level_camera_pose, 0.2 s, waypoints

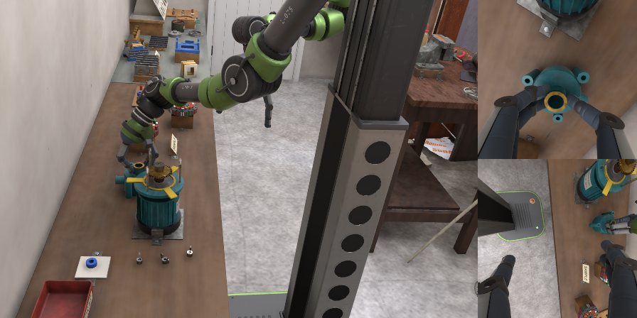R 68 567 1210, -27 95 -15, -96 -28 -9, 126, tips 0 -75 146, 12 74 147, -12 74 147. L -222 731 1153, 1 100 0, -89 0 -46, 21, tips 0 19 144, 12 -19 146, -12 -19 146. Base. Camera 1607, 5 51 86, 100 -9 0
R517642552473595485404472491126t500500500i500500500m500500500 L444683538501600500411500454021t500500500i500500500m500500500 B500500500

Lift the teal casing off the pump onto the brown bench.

L444683538500600500411500454007t500493498i500506498m500507498
